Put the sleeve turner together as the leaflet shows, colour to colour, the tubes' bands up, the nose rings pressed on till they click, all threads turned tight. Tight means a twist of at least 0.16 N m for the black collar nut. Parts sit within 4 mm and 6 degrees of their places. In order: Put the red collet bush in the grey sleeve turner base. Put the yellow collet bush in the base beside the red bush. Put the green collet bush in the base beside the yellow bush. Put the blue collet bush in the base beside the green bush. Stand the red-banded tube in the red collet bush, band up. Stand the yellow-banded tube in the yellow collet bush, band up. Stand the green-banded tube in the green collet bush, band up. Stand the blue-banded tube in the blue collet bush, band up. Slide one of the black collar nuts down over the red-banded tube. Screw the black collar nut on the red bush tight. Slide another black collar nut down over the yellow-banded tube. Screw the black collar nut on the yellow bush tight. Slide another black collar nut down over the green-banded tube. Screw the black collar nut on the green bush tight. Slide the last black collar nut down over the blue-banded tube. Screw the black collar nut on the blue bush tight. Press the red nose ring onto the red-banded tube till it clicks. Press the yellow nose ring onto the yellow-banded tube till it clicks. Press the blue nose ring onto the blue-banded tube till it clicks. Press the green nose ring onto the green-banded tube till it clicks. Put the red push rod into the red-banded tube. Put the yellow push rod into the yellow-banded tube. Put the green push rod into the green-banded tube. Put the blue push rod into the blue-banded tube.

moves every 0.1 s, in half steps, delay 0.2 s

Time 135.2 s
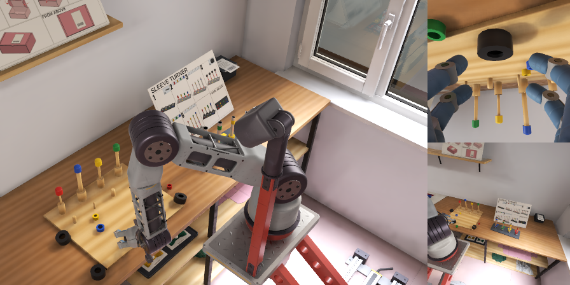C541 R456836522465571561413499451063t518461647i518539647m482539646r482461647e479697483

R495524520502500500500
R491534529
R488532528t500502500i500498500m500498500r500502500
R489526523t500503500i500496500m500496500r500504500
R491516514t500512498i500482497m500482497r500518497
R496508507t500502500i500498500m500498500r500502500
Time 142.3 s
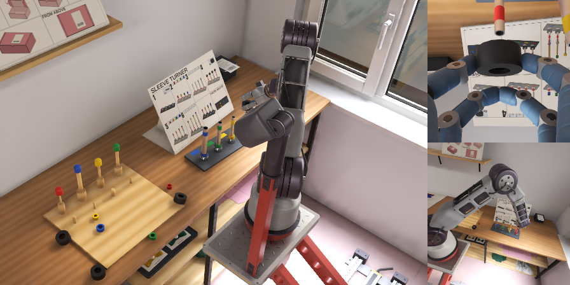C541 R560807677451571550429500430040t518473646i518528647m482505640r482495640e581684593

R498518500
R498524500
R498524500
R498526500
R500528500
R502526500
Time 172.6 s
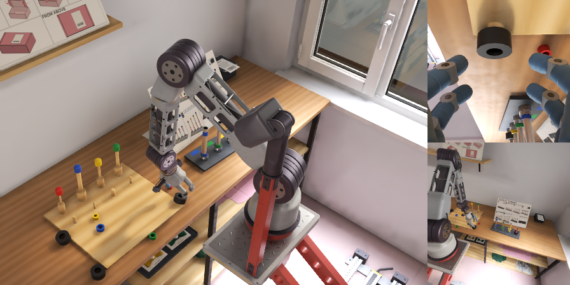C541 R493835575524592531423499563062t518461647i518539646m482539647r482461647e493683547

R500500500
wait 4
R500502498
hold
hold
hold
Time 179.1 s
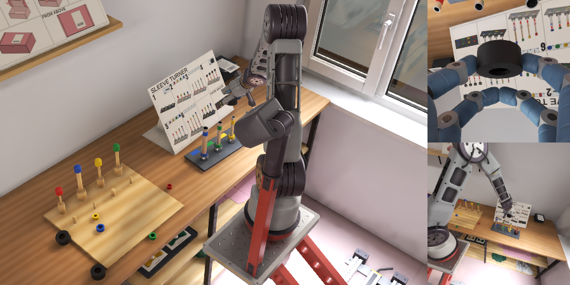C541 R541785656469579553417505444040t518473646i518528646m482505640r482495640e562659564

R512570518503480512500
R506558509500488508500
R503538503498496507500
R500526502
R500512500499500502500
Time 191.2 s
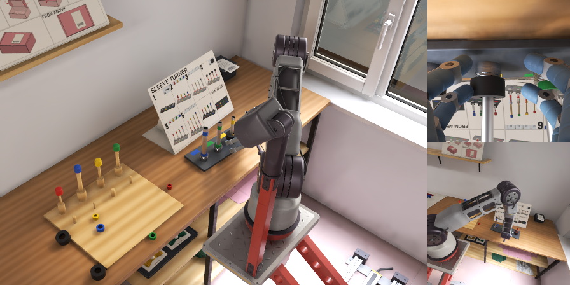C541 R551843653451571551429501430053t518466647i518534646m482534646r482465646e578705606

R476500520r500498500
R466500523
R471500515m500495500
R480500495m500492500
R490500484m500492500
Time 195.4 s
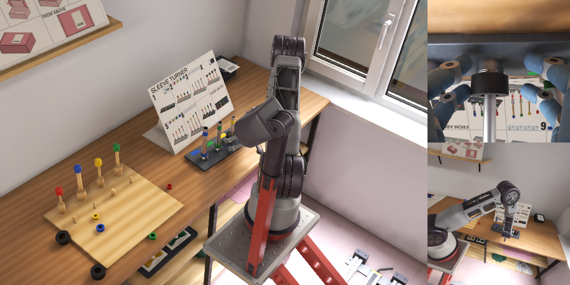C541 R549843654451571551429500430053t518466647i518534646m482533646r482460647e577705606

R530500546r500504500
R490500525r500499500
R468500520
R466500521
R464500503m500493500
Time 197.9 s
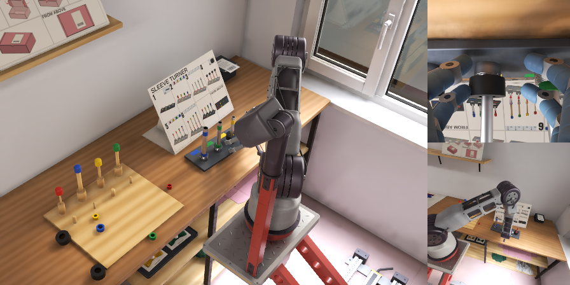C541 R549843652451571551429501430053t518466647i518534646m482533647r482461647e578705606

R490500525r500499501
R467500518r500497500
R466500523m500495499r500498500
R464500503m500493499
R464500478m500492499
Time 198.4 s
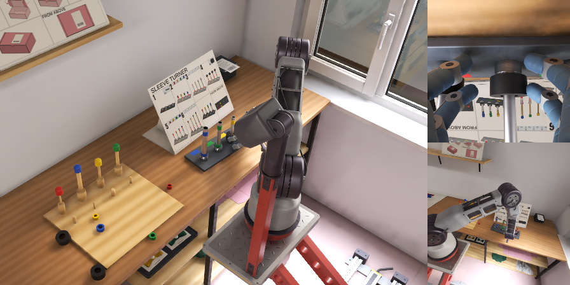C541 R553843659450571550429500429053t518466647i518534646m482539647r482467647e580707606

R483500465
R508500467m500499500
R516502463m500501500
R517502467r500508499
R534500504r500509499
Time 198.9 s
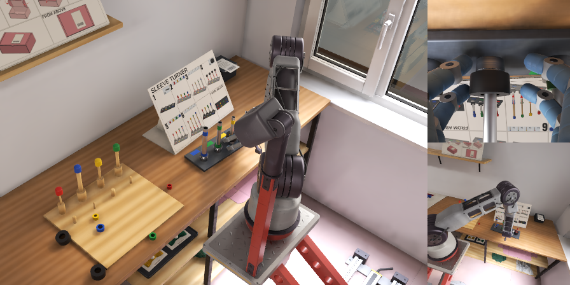C541 R549843655451571551429501430053t518466647i518534646m482532646r482460647e577705606

R551500541r500510499
R530500546r500504500
R490502525r500499500
R468500520r500497500
R468500522m500496501
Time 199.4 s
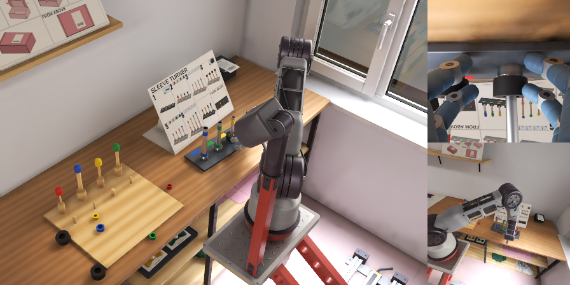C541 R556844657450571550429500430053t518466647i518534646m482536646r482469646e582706606

R475498508m500494501
R483500488m500491500
R492500483m500492500
Rm500496500
Rm500501500
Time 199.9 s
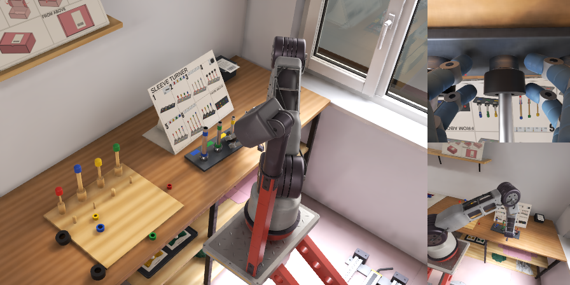C541 R550843659450571550429501429053t518466647i518534646m482535647r482466646e577707607

hold
hold
R488500495
R479500491m500501500
R489500482
R510500473r500503500
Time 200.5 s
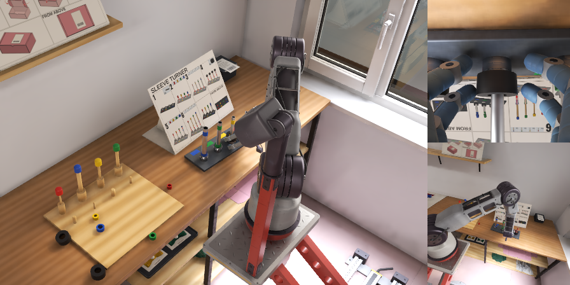C541 R548844658451571550429500430053t518466647i518534646m482533647r482465646e576706607

R516500465r500507500
R517502467r500510500
R534500506r500511499
R551500541r500511499
R532500546r500505499
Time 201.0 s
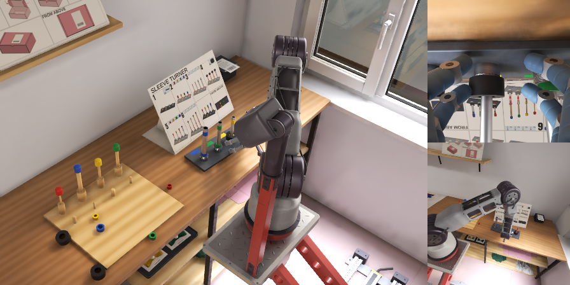C541 R550844652451571551429500430053t518466647i518534646m482534647r482462647e578705606

R492500525r500499500
R468500520r500497500
R468500522m500495500
R475500508m500493500
R485498489500500500500t500499500i500501500r500498500
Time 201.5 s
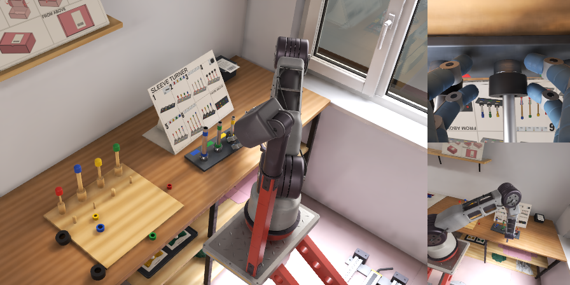C541 R552844659450571550429500429053t518466647i518534646m482540647r482468646e580707606

R487492491500490500500m500494499
R484486504500478500500
R483482514500468500500m500501500
R483480516500464500500m500503500
R487482515500468500500
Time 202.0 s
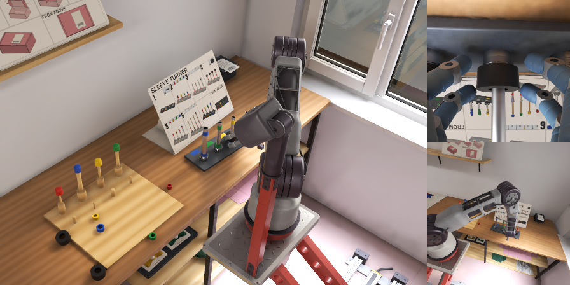C541 R547842660446571545436501423054t518465647i518535646m482532646r482466646e577706606

R489486513498476500500
R493492506498486500500
hold
hold
Rt500502500i500499500m500498500r500501500
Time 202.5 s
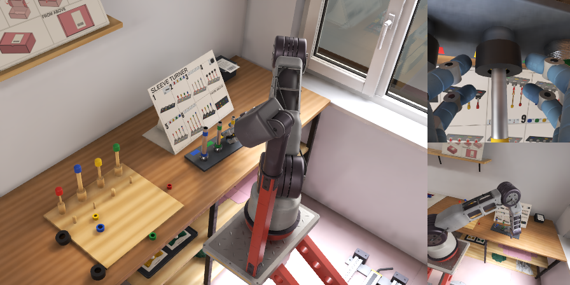C541 R544838662437571532454500411054t518465647i518535646m482535646r482466646e578706606

Rt500505500i500495500m500495500r500505500
Rt500509500i500492500m500492500r500508500
Rt500510500i500489500m500490500r500511500
Rt500501500i500499500m500499500r500501500
Rt500512496i500484496m500486496r500514496
Rt500524491i500468487m500472488r500528488
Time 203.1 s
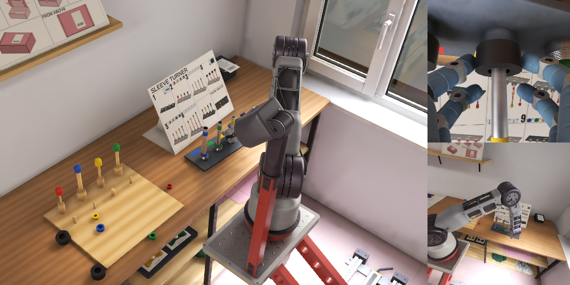C541 R544838662437571532454500411044t518470647i518530647m482527646r482474646e578706606

Rt500532486i500458480m500462481r500537481
Rt500530487m500474487r500525487
R498500500500506500500t500534485i500455478m500481491r500518491
R498498500500512500500t500534486
R498498500500522500500
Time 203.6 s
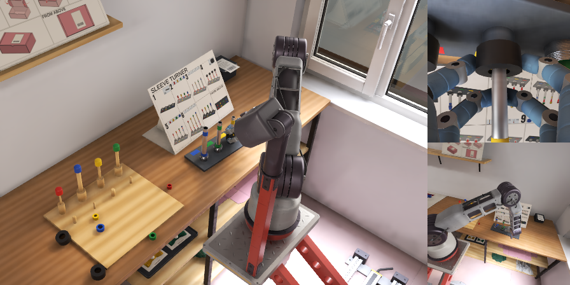C541 R544838662437571532454500411041t519472646i518529646m482505638r482495638e578706606

R498498500500530502500
R498498500500538502500
R498498500500540500500
R496498501500542500500
R496498501500542500500
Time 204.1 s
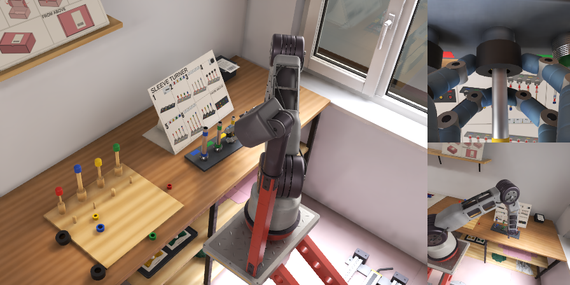C541 R545838663446571546435500424040t519473646i518528646m482505640r482495639e576704606

R498498500500540500500
R498498500500538500500
R497498503500534502500
R497498505502530501500i500457479
R497498505502520501500i500458481
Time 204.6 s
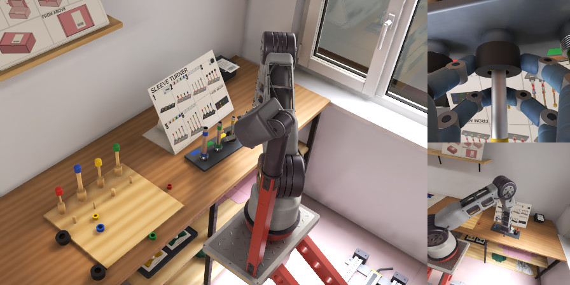C541 R545839662464571560415500448039t518472646i518527645m482505640r482495639e568701605

hold
R498498507500506500500
hold
hold
hold
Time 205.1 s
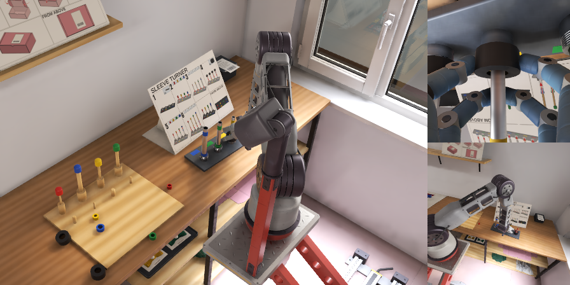C541 R545839662469571563410501456040t518471647i518527645m482505640r482495639e564701604

Rt500519494i500477493m500490495r500510495
Rt500499500i500499500m500499500r500501500
Ri500500501m500501500r500499500
R499498504
Rt500500499i500499500
Rt500499500i500500499m500501500r500499500
Rt500496500i500503500m500505501r500495501
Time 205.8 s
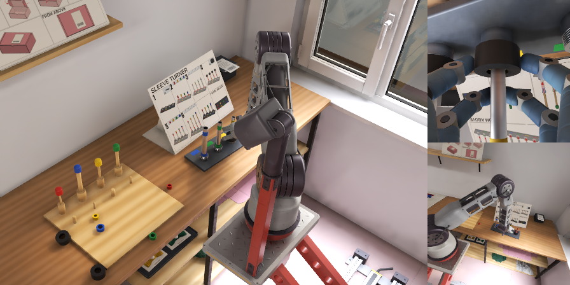C541 R545838663470571564410501457044t518469647i518529646m482507640r482493640e564701604

Rt500492500i500509500m500517504r500483504
Ri500512501m500524505r500476505
Rt501496500i500508501m500522505r500478505
Rt501500500i500503501r500486503
Rt500502500i500499500m500507501r500493501
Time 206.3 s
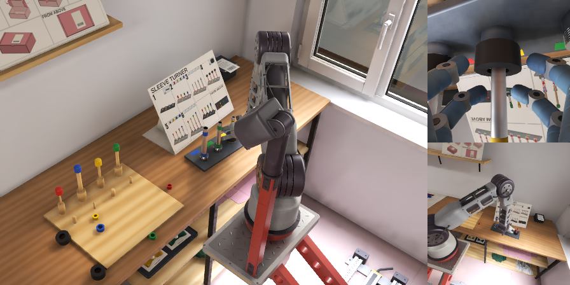C541 R545838663470571564409500458061t518461647i518539646m482525645r482475645e563701604

R503494495t500502500i500497500m500504500
R507484486i500497500r500498500
R514468472500502500500
R519456458
R517444444
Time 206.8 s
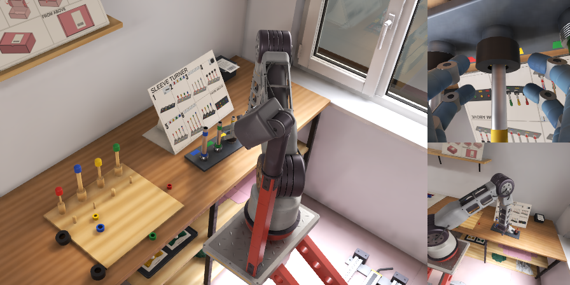C541 R546836661471571564409500458059t518463647i518538647m482536647r482464646e564699603

R512436429498500500500
R496438417492498502500
R478448409486496503500
R455464408483494504500t500497500i500502500m500503500r500496500
R441476409479494505500
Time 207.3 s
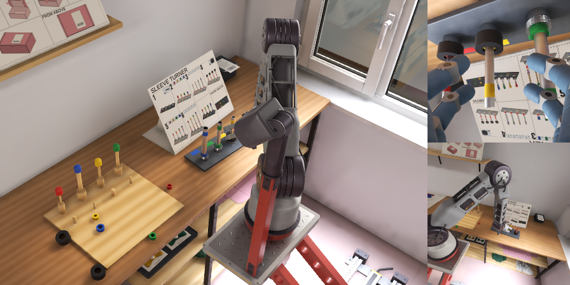C541 R548822644470573562409498458058t518463647i518537647m482536646r482464646e566684593

R431486412477492506500t500498500r500497500
R426492415477492506500
R423496420476492504500i500501500
R421498420473492500500
R419498421472494496500
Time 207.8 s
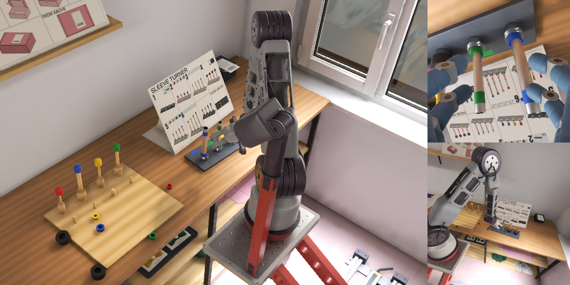C541 R532817621464581546412487455062t518461647i518539647m482539646r482461646e557673582

R419500421474494494500
R421500420475494492500
R421500420477494489500
R422500418478496485500
R422500416481498482500
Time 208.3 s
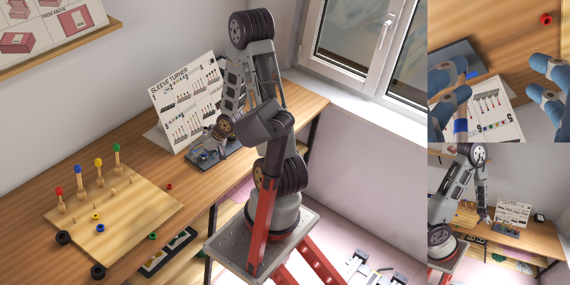C541 R512817601466591525413480454063t518461647i518539647m482539646r482461646e541667571

R425498413485498481500
R427500411489498480500
R439502420494500483500
R457502441497500488500
R477502466499500494500
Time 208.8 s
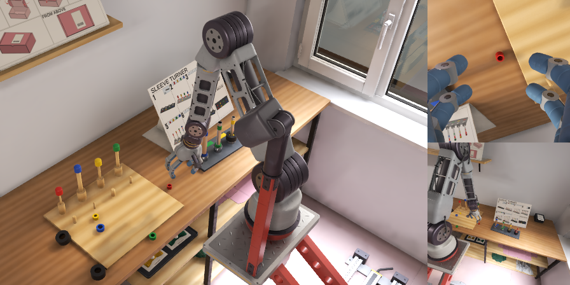C541 R493817579481597512412489455063t518461647i518539647m482539646r482461646e523664555

R492504483
hold
hold
hold
hold
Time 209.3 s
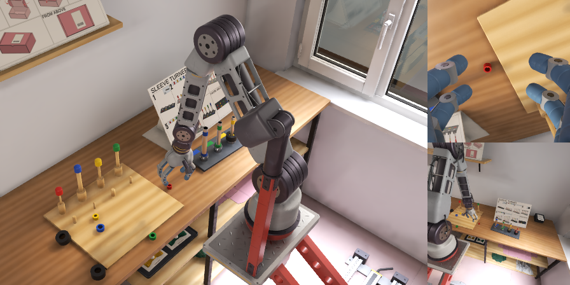C541 R489817573485598511411492455063t518461647i518539647m482539646r482461646e518664549

hold
R496500493500500500500
R492498485
R489496480
R489496480500500500500
R489500480500500498500
R491502482
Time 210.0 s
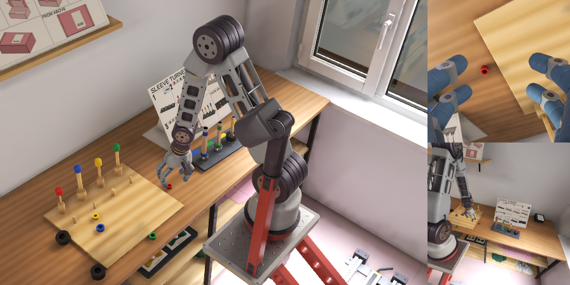C541 R488817570485598510411491455063t518461647i518539647m482539646r482461646e517664547

R491504482500500498500
R491502482500500498500
R489502482500500498500
R492502483500500498500
R491504482
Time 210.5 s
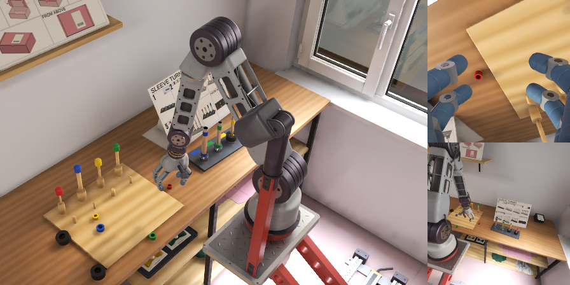C541 R485817566487599509411492455063t518461647i518539647m482539646r482461646e515664544

R492502483499500496500
R492502483
R490502484
R482504469499500496500
R470508445502500491500
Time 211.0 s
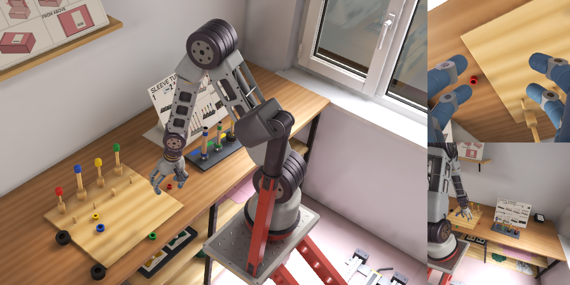C541 R483817561489599509411494455063t518461647i518539647m482539646r482461646e513664542

R459510425505500486500
R453510415511502485500
R448512406515504486500
R445512400520502489500
R444514398525502492500
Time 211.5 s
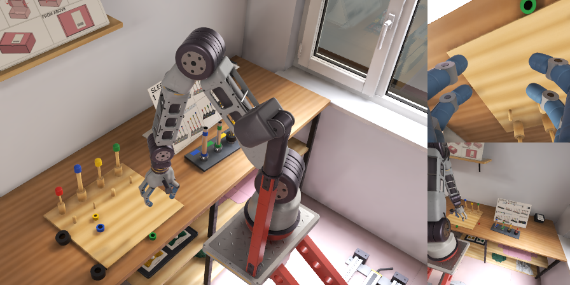C541 R475819547497599512411503455063t518461647i518539647m482539646r482461646e504667530

R446512398531502499500
R446512398532502505500
R446512398532502513500
R446514398533500517500
R447518400530498524500
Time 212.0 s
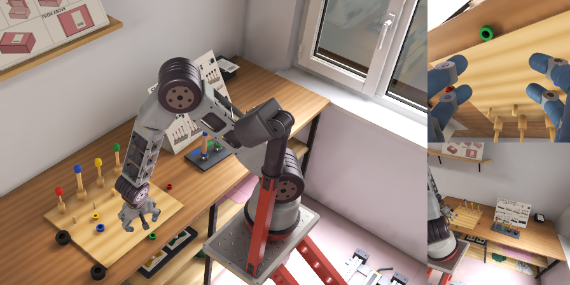C541 R462822523503594534410518460063t518461647i518539647m482539646r482461646e493674503

R445520402527498526500
R444524405524498529500
R442528407520496530500
R444534421517496527500
R446538439512496524500
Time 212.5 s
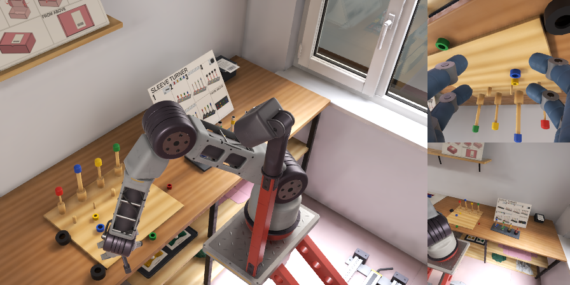C541 R447826498486581557408510463063t518461647i518539647m482539646r482461646e488687475

R453542466508498515500
R465538490504500507500
R479530505502500501500
R490520509
R496510507
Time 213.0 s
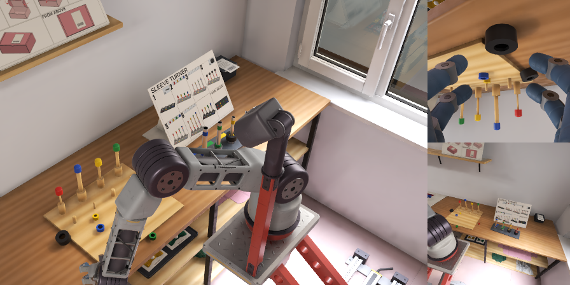C541 R435836486473571565407499462063t518461647i518539647m482539646r482461646e484703463

hold
hold
R495506505501506498500
R493514512501514498500
R490524519501520498500
